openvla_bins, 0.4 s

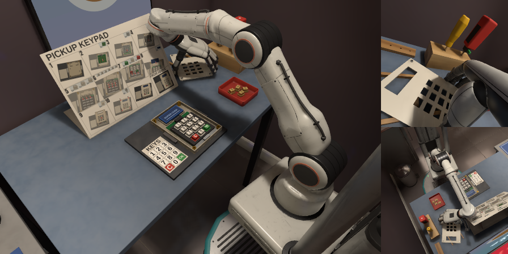R 19 -258 1158, 1 62 78, 96 -23 16, 136, tips 23 -23 171, 30 141 178, 6 141 178, -18 141 173, -39 136 151. Base. Camera 1542, 1 -69 -73

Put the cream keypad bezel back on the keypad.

128 125 125 128 128 128 239 128 128 128 128 128 128 128 128 128 128 128 128 128 128 128 128 128 128
